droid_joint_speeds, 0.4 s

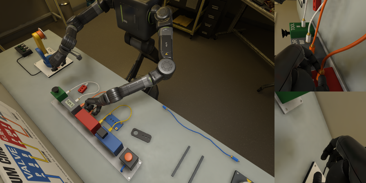R joints 62 32 -62 94 20 -93 33, 574 -224 104, 5 -50 -87, 100 9 0, 16, tips 17 25 107, 17 68 108, 6 43 74, -10 40 66, -21 39 60. L joints 66 39 -76 69 104 -29 -98, 659 179 47, 72 -1 -69, 1 100 0, 2, tips 20 -35 106, 19 -58 108, 6 -45 63, -10 -43 56, -22 -42 51. Torso joints 329. Base. Camera 757 630 796, -44 -37 -82, -63 77 -1

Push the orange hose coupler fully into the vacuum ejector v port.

[0.00, 0.00, 0.00, 0.00, 0.00, 0.00, 0.00, 0.83, 0.000, 0.000, 0.000, 0.000, 0.000, 0.000, 0.000, 0.000, 0.000, 0.000, 0.000, 0.000, 0.000, 0.000, 0.000, 0.00, 0.00, 0.00, 0.00, 0.00, 0.00, 0.00, 0.94, -0.004, 0.049, 0.028, -0.009, -0.049, 0.029, 0.000, 0.000, 0.000, 0.000, 0.000, 0.000, 0.000, 0.000, 0.000, 0.000, 0.000, 0.000, 0.000]
